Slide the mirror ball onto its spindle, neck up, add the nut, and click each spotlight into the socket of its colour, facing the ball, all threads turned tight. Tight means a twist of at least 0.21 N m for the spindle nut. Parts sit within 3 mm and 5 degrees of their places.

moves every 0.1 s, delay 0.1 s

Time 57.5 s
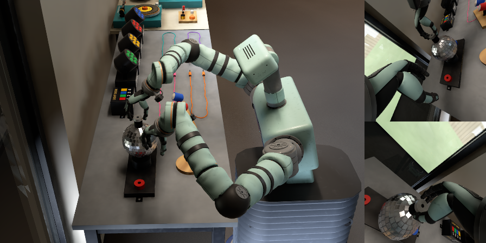C534 R457719586502600501400502504035t513516605i520563606m505563605e505689655 L475716536500600500579500439044t513489604i520433606m505432605e530704467

R500499501499447499500
R500499501498447499500m500499500
R501499501498447500500
R501500500499446500500
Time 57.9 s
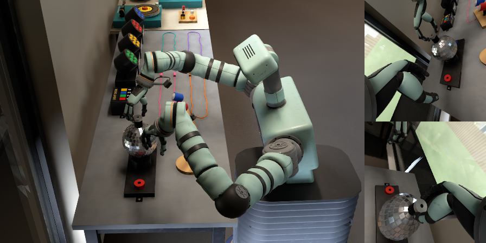C534 R457718586503600501428502430034t513516605i520563606m505563606e501705663 L475716536500600500579500439044t513489604i520433606m505432605e530704467

R501500500499446500500
R502499500499447500500
R502499500499447500500
R502498500499450500500
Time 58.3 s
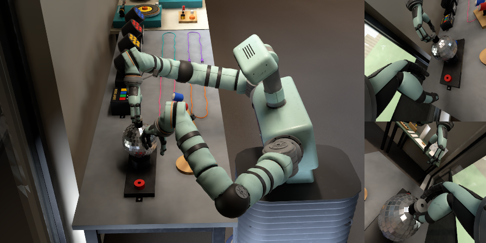C534 R457719587503600501502501400034t513516605i520562606m505562606e499710653 L475716536500600500579500439044t513489604i520433606m505432605e530704467

R502498500499469501500
hold
hold
R502499502501500500500
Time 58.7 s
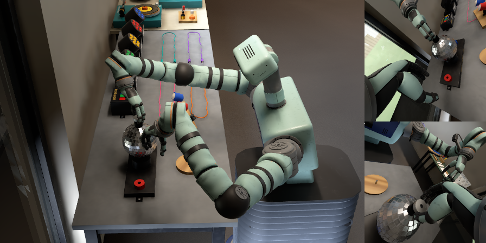C534 R457719586502600500548499412034t513516605i520562606m505562606e499705640 L475716536500600500579500439044t513489604i520433606m505432605e530704467

hold
hold
R502498501500501500500t500503500i500496500m500497500
R502498502500503500500t500505500i500494500m500494500
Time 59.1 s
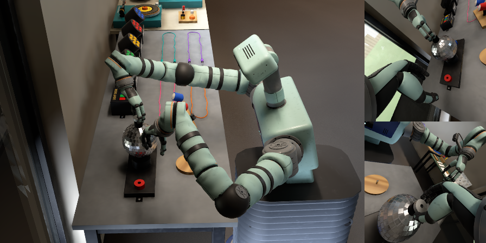C534 R457719586502600501548499412034t513516605i520562606m505562606e499704639 L475716536500600500579500438044t513489604i520433606m505432605e530704467

R502499502500505500500t500505500i500494500
R502499501500507500500t500499500i500493500m500494500
R502499501500511501500i500498500m500494500
R502499501500518501500t501502499i499497499m500499499
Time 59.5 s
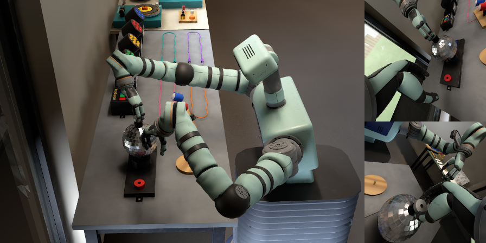C534 R457719586503600501542499409027t512518605i521557606m505557606e498706641 L475716536500600500579500438044t513489604i520433606m505432605e530704467

R501499502501533500500t502514497i499494498m500496498
R501499503501546500500t502526493i498489497m500491496e502513535
R501498503501552500500t503532489i498485495m499486494
R501498502500553500500t503529490i497484495
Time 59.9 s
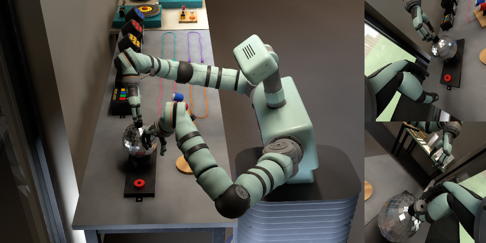C534 R457719586502600502496502400024t512519604i521556606m505556605e499710654 L475716536500600500579500438044t513489604i520433606m505432605e530704467

R501498501501553501500i497483494m499484493
R501498501501553501500t503528489
R501498502501554501500e505473497
R501498502501554501500
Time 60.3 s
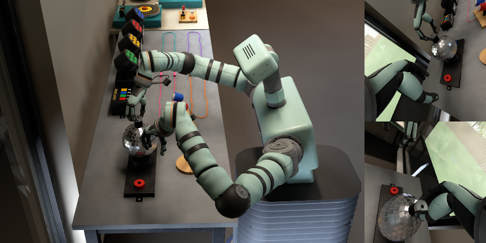C534 R457719586503600501425503434022t512521604i520555606m504556605e502703663 L475716536500600500579500439044t513489604i520433606m505432605e530704467

R502498502501553501500
R502498502501553500500
R502498502501554500500
R503498502502553501500
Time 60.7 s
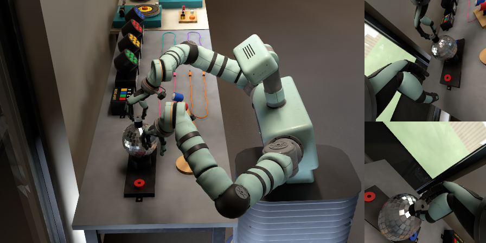C534 R457719586503600500400503508022t512521604i520555606m504556605e505688654 L474716536500600500579500439044t513489604i520433606m505432605e530704467

R503498501502553501500
R503498501502550500500
R503498501501531500500
hold
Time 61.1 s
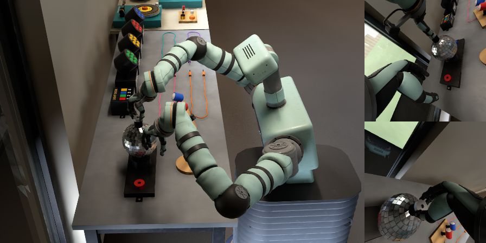C534 R457719586503600501436501577022t513521604i521555606m504556605e511675632 L474716536500600500579500439044t513489604i520433606m505432605e530703467

hold
R503498501500500500500
L502498501
Rt501522493i498488496m500488495
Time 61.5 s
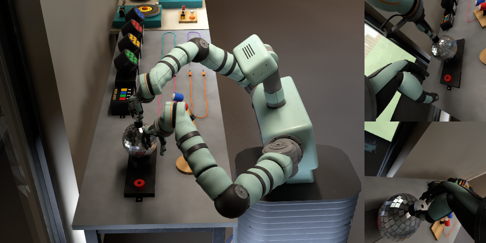C534 R457719586502600501444500583022t513521604i521555606m504556605e512674629 L474716536500600500579500438044t513489604i520433606m505432605e530703467

R503498501500497499500t500507499i499496499m500496499
R503498501500493499500t500499500i500501500m500501500
R503498501499488500500t500499500i500501500m500501500
R502499501499481500500t500499500i500501500m500502500
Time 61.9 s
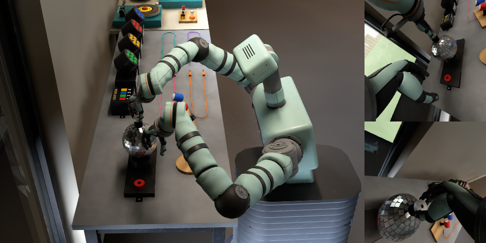C534 R457719587502600501440500580025t513519605i521556606m504557606e512674630 L475716536500600500579500439044t513489604i520433606m505432605e530703467

R502499501499466499500t499498500i500501500m500502500e486518535
R501499501499453499500t499495499i500506499m500505499
R500499501498448499500t499497500i499505499m501505499
R501498501498448499500
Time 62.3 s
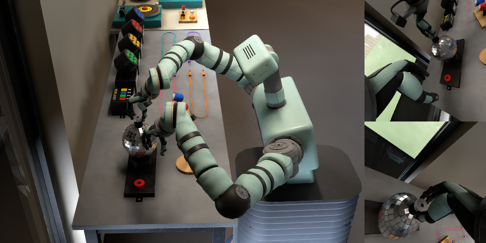C534 R457719586502600501409502542030t513517604i521560606m504560606e507680645 L475716536500600500579500438044t513489604i520433606m505432605e529704467

R502498501498447500500t500501500i499501500m501501500
R501499501498447500500t500501500i500499500
R500499501499447499500e492543515
R500500501499447499500i500499500
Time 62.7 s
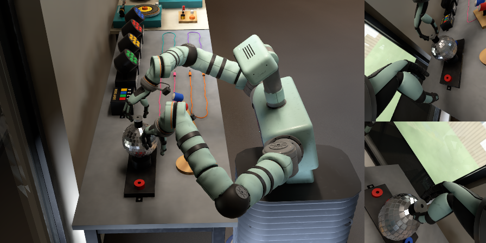C534 R457718586502600501407502464035t513516604i520563605m505563605e503697661 L475716536500600500579500439044t513489604i520433606m505432605e530704467

R501500501498447499500
R501499500498446499500
R501499500499446500500
R502499500499447500500
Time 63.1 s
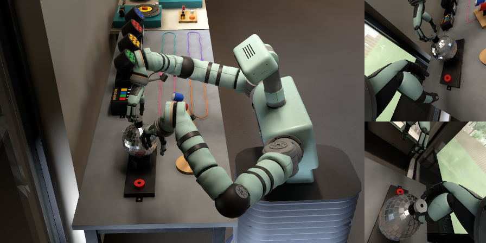C534 R457719587503600501462502407034t513516604i520562605m505563605e500710660 L475716537500600500579500439044t513489604i520433606m505432605e530704467

R502499500499447500500
R502499500499450501500
R502499500499469501500
R502498500
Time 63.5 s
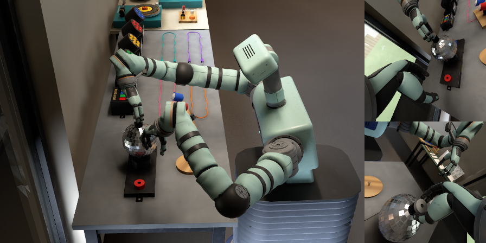C534 R457719586503600500540499408034t513516604i520562605m505563605e498706642 L475716536500600500579500439044t513489604i520433606m505432605e530703467

hold
hold
hold
hold
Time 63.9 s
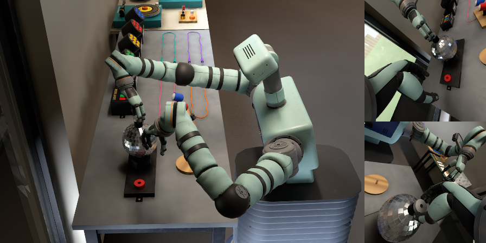C534 R457719586502600500548499412034t513516604i520562605m505563605e499705639 L475716537500600500579500438044t513489604i520433606m505432605e530703467

Rt500505500i500496500m500495500
R502499501500502500500
R502499502500504500500i500495500m500495500
R502499502500507500500t500499500i500495500m500495500
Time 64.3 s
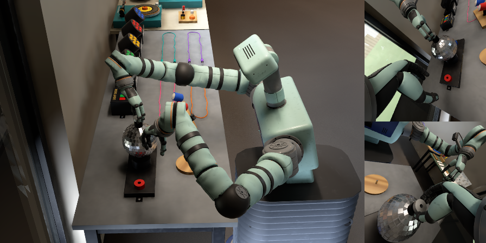C534 R457719586502600501546499411029t513518604i520560605m505560605e499705639 L475716536500600500579500439044t513489604i520433606m505432605e530703467

R502499501500512500500i500501500m500498500
R502499501500518500500t501511498i499496499m500496499
R502499502501532500500t502523494i499491497m500492496
R502499502501546500500t503528491i498488497m500489495e502513536
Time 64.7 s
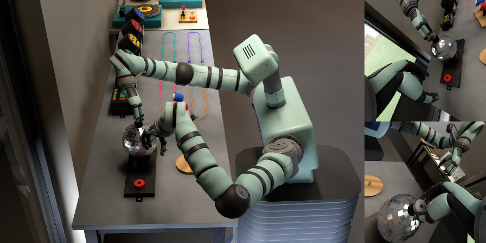C534 R457719586502600501530500404027t512518604i520558605m505557605e498708645 L475716536500600500579500439044t513489604i520433606m505432605e530704467

R502498502501552501500t504522493i499490497m500491496
R502498501501553501500t505524492i498489497m500490496
R503498500501553501500t505526490i498486496m500488495
R503498500500553501500
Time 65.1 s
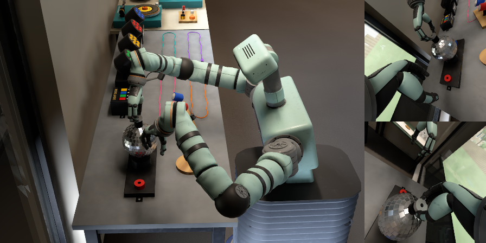C534 R456719587502600502457503410022t511522604i520557605m505556604e500709661 L475716537500600500579500438044t513489604i520433606m505432605e530703467

R502498500500553500500t506526490m499488495e505472497
R502498500501553500500
R502498499502553500500
R502498499502553500500
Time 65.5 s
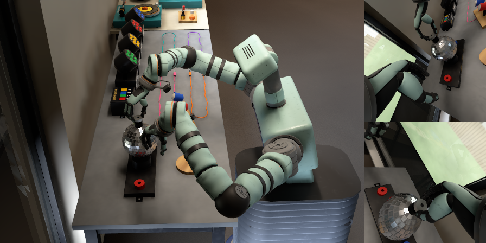C534 R457719587503600500405503469022t511522604i520557605m505556604e503696661 L475716537500600500579500438044t513489604i520433606m505432605e529704467

R502498499502554501500
R502498500502554501500
R501498500502554500500
R501498500502550500500
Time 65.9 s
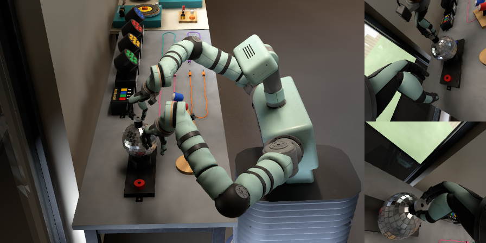C534 R457719587503600500412502547022t511522604i520557605m504556604e508679644 L475716537500600500579500438044t513489604i520433606m505432605e529704467

R501497500502531501500
R501497500501511501500
Rt507525490
hold
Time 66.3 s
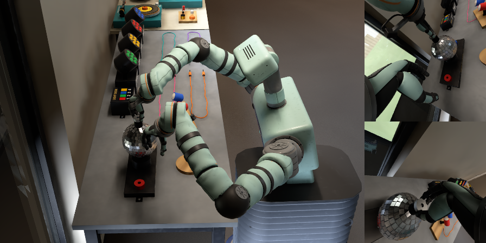C534 R457719586502600500443501583022t511522604i520557605m504556605e513674629 L475716536500600500579500438044t513489604i520433606m505432605e529704467

Rt505520494i499489497m500491497
R501497500500497500500t501507498i499496499m500497499
R500497501500493500500t499500500i500501500m500501500
R500498501500488500500t499499500i500501500m500501500
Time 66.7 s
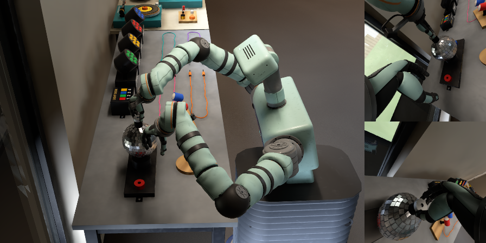C534 R457719586502600500442501582023t511522604i520558605m504556605e513674629 L475716536500600500579500438044t513489604i520433606m505432605e529704467

R501498500500481499500t500499500i500502500m500502500e491510520
R501499501499467499500t500498500i500502500m500502500
R501499501499454499500t500496500i500504500m500504500
R501498501499448500500
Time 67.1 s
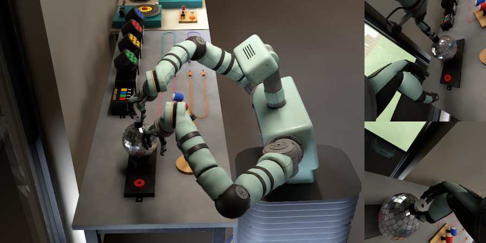C534 R457719586503600501419502559028t511520604i520561605m504559605e509677640 L475716536500600500579500439044t513489604i520433606m505432605e529704467

R501498502498447500500i500501500
R501498502498447499500t501499500m501500500
R501498501499447499500m501500500
R501499501499447500500e492543516
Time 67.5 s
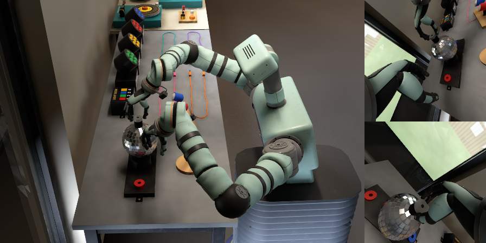C534 R457719586503600501401503483034t511516604i520563605m504562605e504692658 L475716536500600500579500439044t513489604i520433606m505432605e530704467

R501500501498447499500t501500500
R500500501498447499500
R501499500499446499500
R501499500499446500500
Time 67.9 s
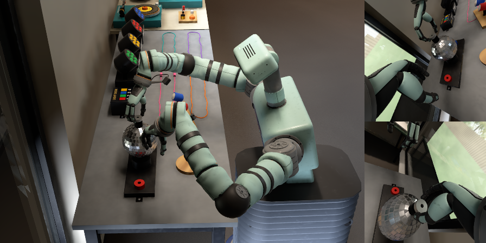C534 R457719587502600501444502417033t512516604i520562605m505562605e501708662 L475716537500600500579500439044t513489604i520433606m505432605e530704467

R501499500498447500500
R502499500499447500500
R502499500499450500500
R502498500499469501500
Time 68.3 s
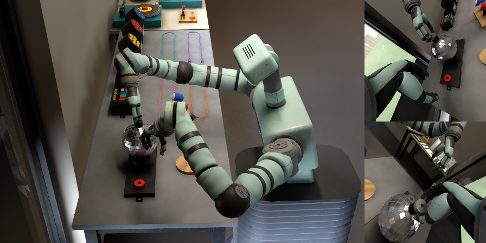C534 R457719587503600500522500402033t512516604i520562605m505562605e498708648 L475716537500600500579500439044t513489604i520433606m505432605e530703467

hold
R503499502501499501500
hold
Rt501502500i500497500m501497500
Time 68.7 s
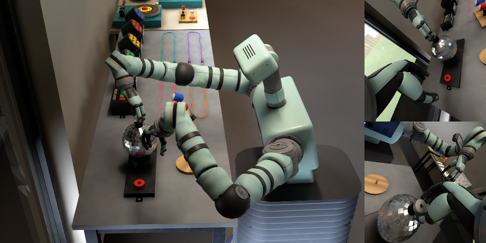C534 R457719586502600500548499412033t512516604i520562605m505562605e499705639 L475716536500600500579500439044t513489604i520433606m505432605e530703467

Rt501504500i500495500m501495500
R502498501500502500500i500495500
R502498501500505500500t500499500i500495500m500495500
R502499501500507500500t500499500i500495500m500495500
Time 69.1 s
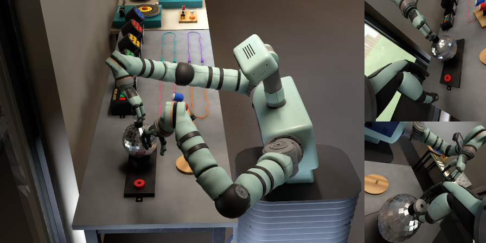C534 R457719586502600500547499412028t513518604i520558605m506558605e499705640 L475716536500600500579500439044t513489604i520433606m505432605e530703467

R502499501500511500500t500505499i500498499m499498499
R501499502501518500500t502518496i499494498m499494497
R501499503501533500500t503528491i498489496m499490495
R501499502501546500500m500489495
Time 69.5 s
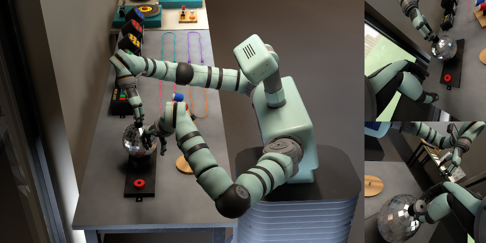C534 R457719586502600501530500405025t512518604i520556605m505556605e498707646 L475716536500600500579500439044t513489604i520433606m505432605e530703467

R501498502501552501500t502521494i498490497m500490496e505506534
R501498502501553501500t502523493i498489497m500489496
R501498501500553501500t502525491i498487496m499487495
R502498501500553501500t503527490
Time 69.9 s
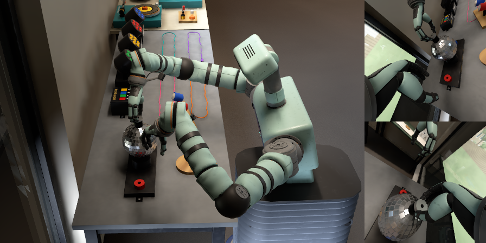C534 R457719586502600502457502410023t513520604i520556605m505556605e500709661 L475716536500600500579500439044t513489604i520433606m505432605e530704467

R502498502501553500500i498487496
R502498501501553500500m500486494
R502498501501553500500
R502498501502553500500
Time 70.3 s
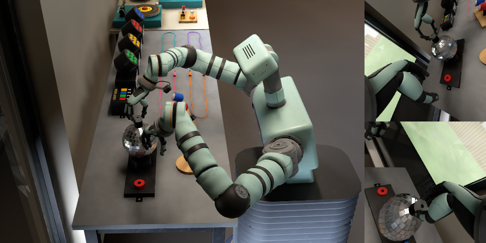C534 R457719586503600500405503469023t513521604i520556605m505556605e504695661 L474716536500600500579500439044t513489604i520433606m505432605e530704467

R502498501502553500500
R502498501502553501500
R502499501502553500500
R502498501502550500500
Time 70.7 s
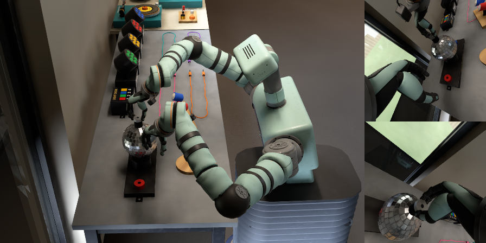C534 R457719586502600500412502547023t513521604i520556605m506556605e508679644 L475716536500600500579500439044t513489604i520433606m505432605e530704467

R503498501501531501500
hold
R502498501500501500500
hold
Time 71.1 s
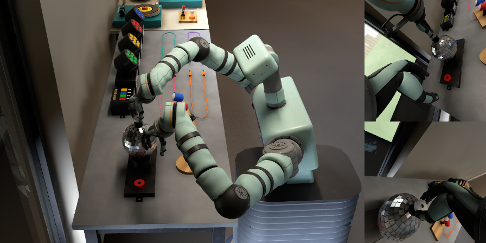C534 R457719587502600500443501582023t513521604i520556605m506556605e513674629 L474716536500600500579500439044t513489604i520433606m505432605e529704467

Rt502523492i498488496m499488495
R502498501t501515496i499492498m499492497
R502498501500497500500t500505499i500497499m500497499
R502498501500494500500t500499500i500501500m501500500
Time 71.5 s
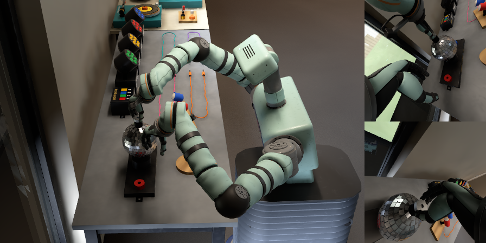C534 R457719586502600501442500582024t513520604i520556605m505557605e513674629 L475716536500600500579500438044t513489604i520433606m505432605e530704467

R502498501500489499500t500499500i500501500m501501500e493508511
R502499501499482499500t500499500i500501500m500502500
R502499501499467499500t500498500i500502500m500502500
R501499501499453500500t499496500i500504500m500504500
